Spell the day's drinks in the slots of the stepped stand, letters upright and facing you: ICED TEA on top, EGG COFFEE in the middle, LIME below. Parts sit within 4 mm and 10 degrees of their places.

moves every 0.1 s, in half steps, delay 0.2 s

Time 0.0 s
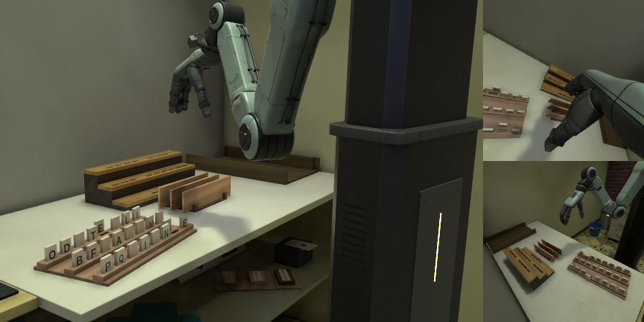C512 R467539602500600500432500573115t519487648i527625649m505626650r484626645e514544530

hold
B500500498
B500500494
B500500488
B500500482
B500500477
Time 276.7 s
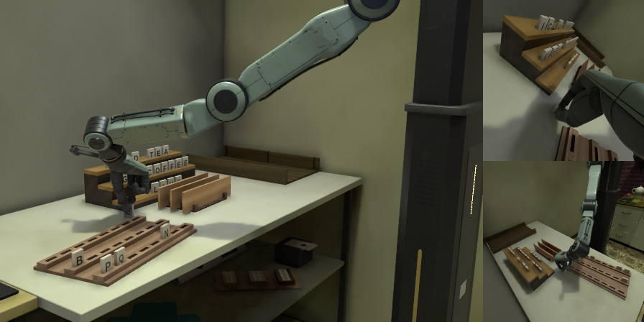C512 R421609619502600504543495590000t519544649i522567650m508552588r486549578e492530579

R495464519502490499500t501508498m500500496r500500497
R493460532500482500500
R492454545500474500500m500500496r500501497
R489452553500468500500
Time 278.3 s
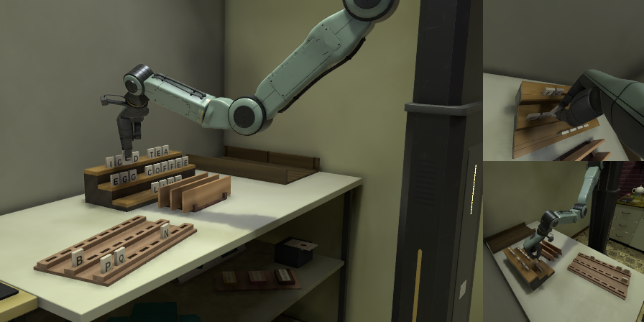C512 R412576658498600505461495592000t519544649i522566651m508553578r486550570e507541597

R489474556501464502500
R489480556501464502500
R489484556498466501500
R490494550498470501500
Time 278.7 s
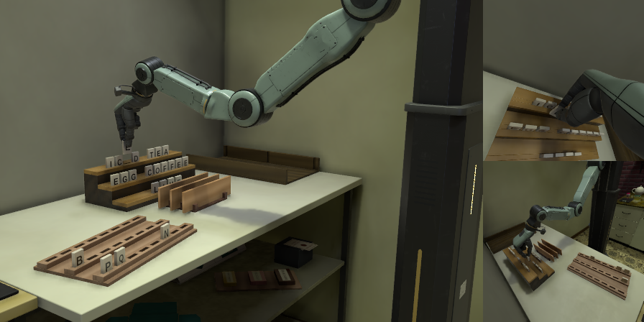C512 R409571670497600504437495577000t519544649i522566651m508553578r486550570e507537606

R492506542501478502500
R494522529501486502500
R497540511
R499546503498498501500
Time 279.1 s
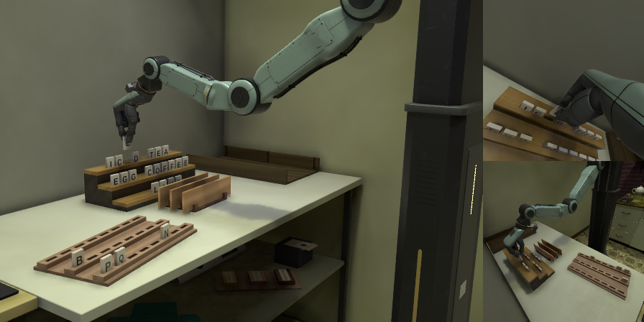C512 R407570681496600504422495563000t519544649i522566651m508553578r486550570e506530615

R500540500
R500526500501500502500
hold
hold
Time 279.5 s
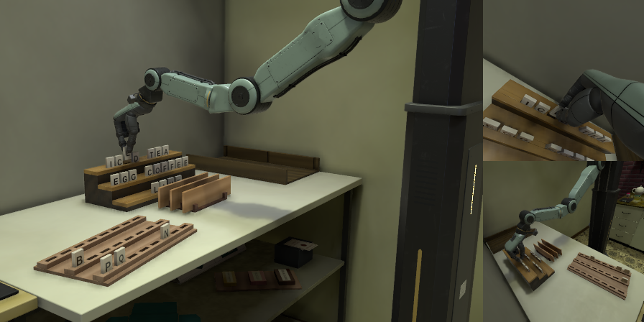C512 R407579681496600503421495561000t519544649i522566651m508553578r486550570e507530617

hold
hold
R500504500501500502500
R500508500
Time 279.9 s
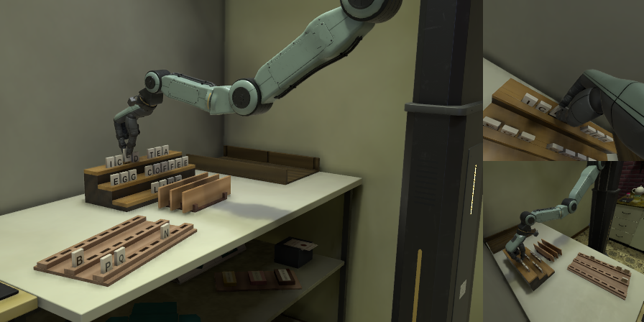C512 R407580681495600503421494561000t519544649i522566651m508553578r486550570e507531616

R500512500499502503500
R500514500t503508498
hold
hold
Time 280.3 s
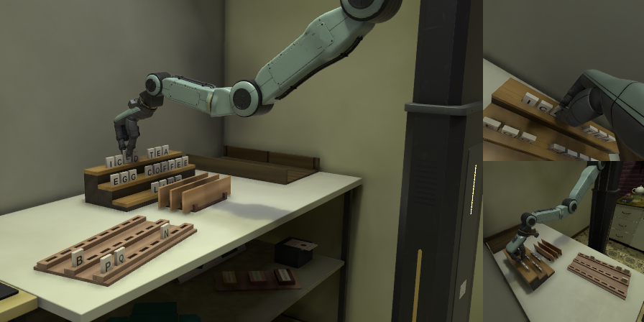C512 R407582681494600503422493562000t519544649i522566651m508553578r486550570e508531616

hold
R500500500
Rt501506498i501494498
R500504500t500502499i500498499
R500508500t500499500i500501500
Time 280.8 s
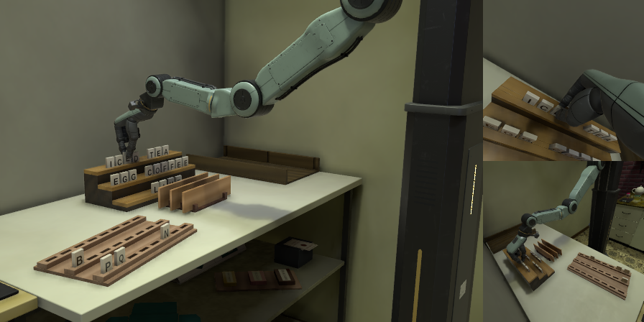C512 R407583681494600503422493562000t520544649i522566651m508553578r486550570e508532616

R500508500
R500504500t500499500i500501500
R500502500i500501500
Rt501497500i500503500
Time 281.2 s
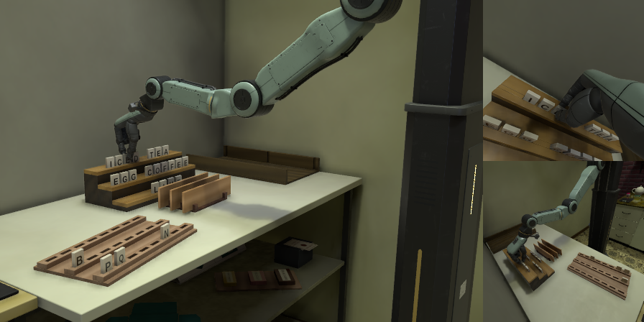C512 R407584681494600503422493562000t519543649i522568651m508553578r486550570e508532616

R500486500t500494500i499507499m500500502r500499503
R499470498t500494500i499507499m500499506r500499506
R495458491t500497500m500500505r500499507
R489456478501498497500t500501500i500501500r500499506
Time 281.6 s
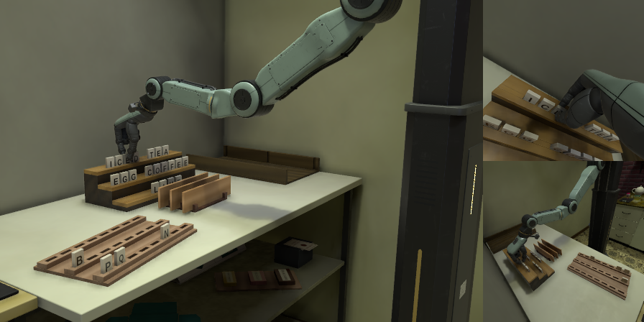C512 R407583681494600503422493562003t520540649i522570651m508553578r486550570e508532616

R478454455501494497500t500499500i499502500m500500503r500499504
R466456434499492498500t500495500i499505500
R459460422498492497500t500491500i499508500
R455462417498492497500t500489500i499510500m499500503r500500501
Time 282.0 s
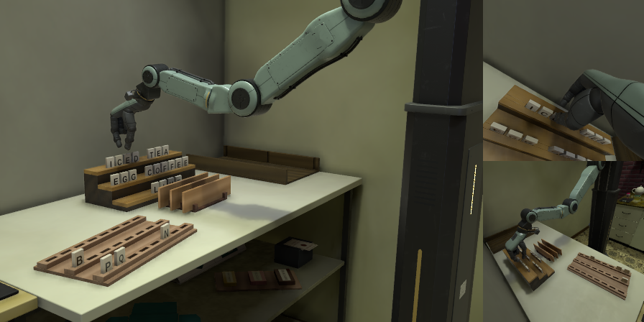C512 R404574676494600504421493560008t519537649i521575650m508553584r486548578e506531614

R453466414498490497500t500490500i499510500
R453472414497490495500m500500503
R455476413497490495500m500500502
R455480413498490497500
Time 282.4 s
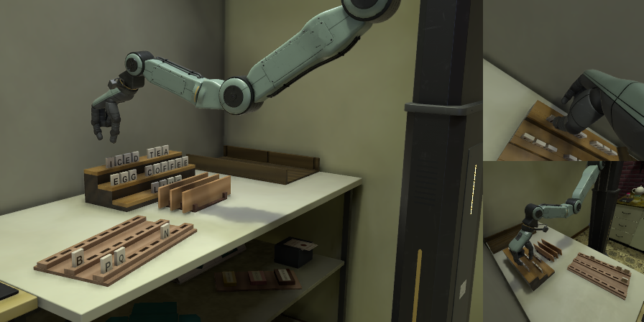C512 R394565658496600502417496555024t519526649i520586650m508552588r486548579e500528607

R456488419498492497500
R463496429499492498500
R473506451
R485514471498498501500
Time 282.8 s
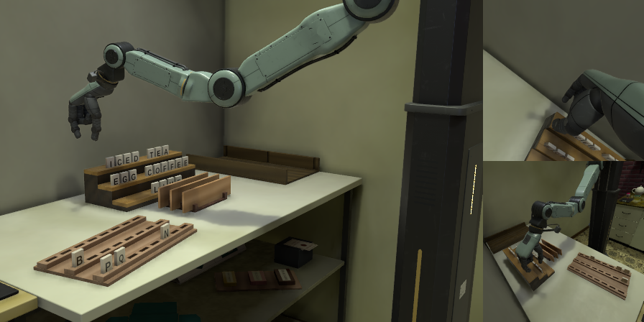C512 R385561639500600500413500549029t519523649i519589650m508552589r486548580e492523600

R494510490
hold
hold
hold
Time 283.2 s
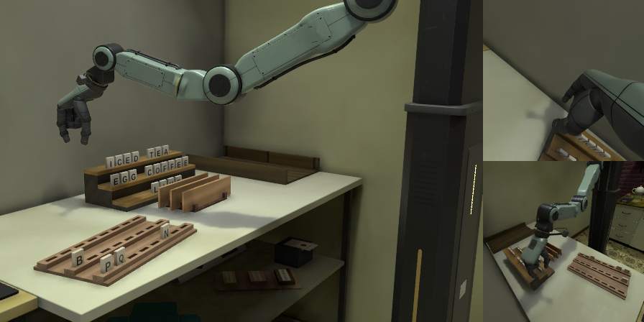C512 R381563631500600500412500547029t519523649i519589650m508552589r486548580e490521596

hold
hold
hold
hold
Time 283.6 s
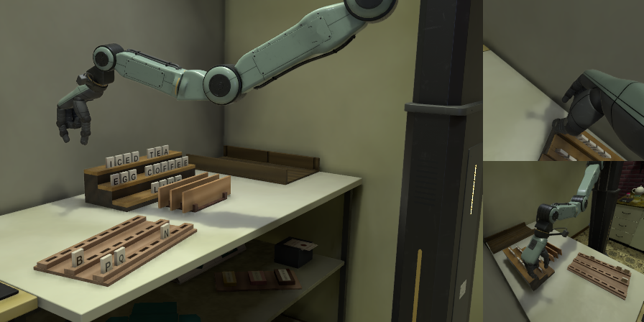C512 R381563631500600500412500547029t519523649i519589650m508552589r486548580e491522596

hold
hold
hold
hold
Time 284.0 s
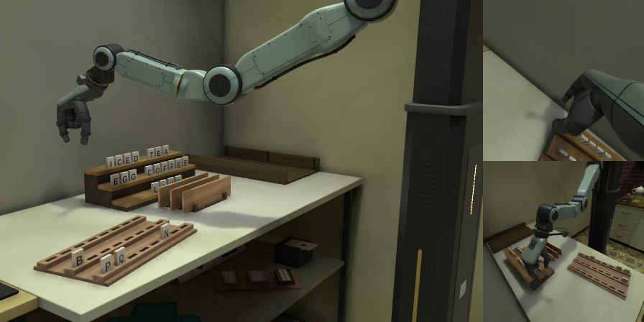C512 R381563632500600500412500547029t519523649i519589650m508552589r486548580e491522596

done
